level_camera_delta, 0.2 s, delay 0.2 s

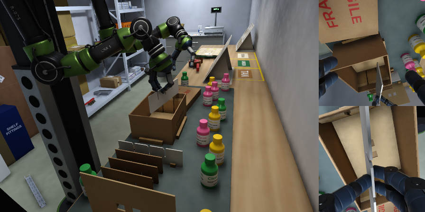R -12 292 722, -4 98 19, -86 -13 50, 0, tips 0 -7 143, 12 6 147, -12 7 146. L 93 266 954, -15 84 -52, 78 -23 -58, 91, tips 0 55 146, 12 -54 146, -12 -54 146. Base. Camera 496, -3 45 89, 100 7 0

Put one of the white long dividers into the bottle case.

R501510499503500503500t500516492i500481491m500483492 L500500500500500500501t500500500i500500500m500500500 B500500500
